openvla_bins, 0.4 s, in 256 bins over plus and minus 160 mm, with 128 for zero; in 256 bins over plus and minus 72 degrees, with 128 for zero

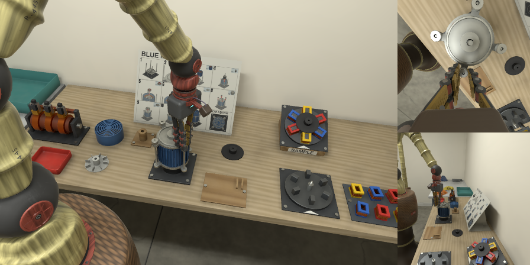R -45 27 924, -4 75 67, 66 -48 58, 18. Base. Camera 1614, 4 -75 -66

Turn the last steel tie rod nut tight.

128 128 128 126 188 181 15 128 128 128
